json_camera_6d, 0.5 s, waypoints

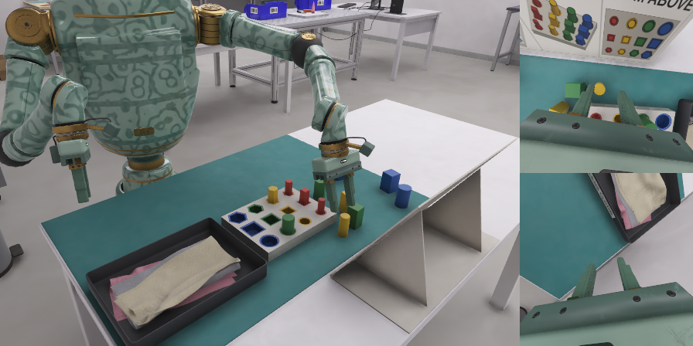R -381 47 846, 11 98 19, 32 14 -94, 39. L 196 73 927, 18 96 21, -83 26 -49, 42. Base. Camera 1367, 1 -87 -49
{"right": {"position": [-0.381, 0.047, 0.846], "rotation": [0.940, -0.162, 0.300, 0.323, 0.143, -0.935], "gripper": 0.039}, "left": {"position": [0.196, 0.073, 0.927], "rotation": [0.529, 0.080, -0.845, -0.829, 0.263, -0.494], "gripper": 0.042}, "base": [0.000, 0.000, 0.000]}

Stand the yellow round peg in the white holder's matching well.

{"right": {"position": [-0.381, 0.047, 0.846], "rotation": [0.940, -0.162, 0.300, 0.323, 0.143, -0.935], "gripper": 0.039}, "left": {"position": [0.210, 0.075, 0.930], "rotation": [0.529, 0.084, -0.845, -0.830, 0.262, -0.493], "gripper": 0.042}, "base": [0.000, 0.000, 0.000]}
